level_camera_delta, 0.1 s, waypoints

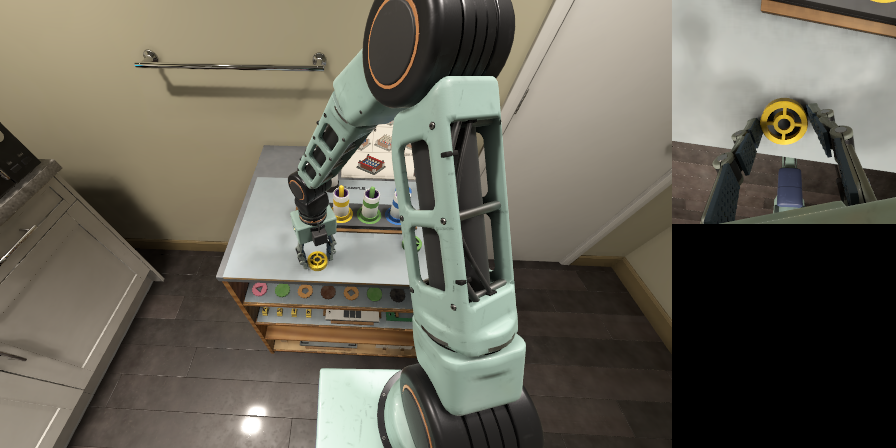R -53 648 413, 0 100 0, 93 0 38, 62. Base. Camera 685, 0 77 64, 100 0 0

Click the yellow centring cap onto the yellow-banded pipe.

R500501500500501500483 B500500500
